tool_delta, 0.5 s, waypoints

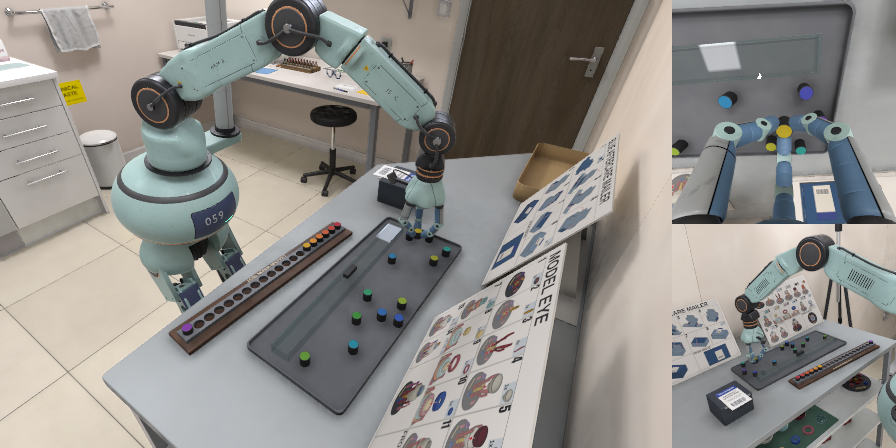R 215 538 732, 0 100 0, 93 0 37, 14, tips 0 -15 146, 13 7 146, -13 8 146. Base. Camera 604, 1 58 81, 100 -2 0

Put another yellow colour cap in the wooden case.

R526391479501500478486t500511494i485492491m515491491 B500500500
